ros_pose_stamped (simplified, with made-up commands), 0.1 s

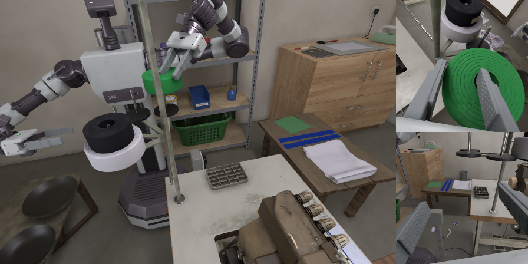R 458 -154 266, -10 99 -7, 96 11 27, 104. L 493 207 426, 53 -62 -58, -76 -65 0, 45. Camera 1061 187 625, -80 13 -59, 21 98 -6
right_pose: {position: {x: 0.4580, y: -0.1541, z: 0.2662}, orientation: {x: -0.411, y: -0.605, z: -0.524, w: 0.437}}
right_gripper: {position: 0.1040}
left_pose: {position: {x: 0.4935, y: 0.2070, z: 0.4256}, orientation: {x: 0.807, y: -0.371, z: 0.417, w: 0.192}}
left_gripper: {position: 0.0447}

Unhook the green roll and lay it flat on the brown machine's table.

right_pose: {position: {x: 0.4581, y: -0.1540, z: 0.2658}, orientation: {x: -0.411, y: -0.605, z: -0.524, w: 0.437}}
left_pose: {position: {x: 0.4939, y: 0.2061, z: 0.4460}, orientation: {x: 0.807, y: -0.370, z: 0.418, w: 0.191}}
left_gripper: {position: 0.0245}
